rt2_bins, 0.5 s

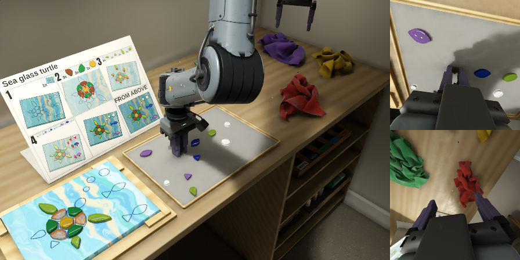R 130 -320 255, 0 0 -100, -94 -34 0, 94. L 202 222 20, 0 0 -100, -21 -98 0, 16. Base. Camera -329 829 708, 49 -63 -61, -79 -61 -1

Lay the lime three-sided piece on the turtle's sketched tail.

0 128 128 128 128 128 128 0 129 157 167 128 128 102 237 128 128 128
